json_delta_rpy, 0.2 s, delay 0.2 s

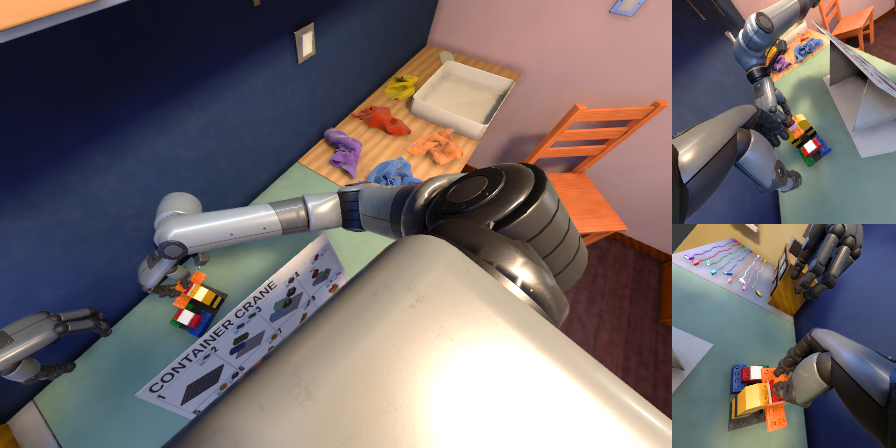R 474 131 157, -5 6 -100, 11 99 5, 6, tips 16 33 123, 24 55 125, 6 56 124, -14 43 56. L 424 276 249, -2 -2 -100, -38 92 -1, 50, tips 17 -13 124, 27 -80 124, 6 -80 125, -13 -40 67. Base. Camera 100 -44 737, 38 -34 -86, -66 -75 0

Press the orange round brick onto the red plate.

{"right": {"position": {"x": -0.1, "y": -0.2, "z": 4.0}, "grip": 0.00}}
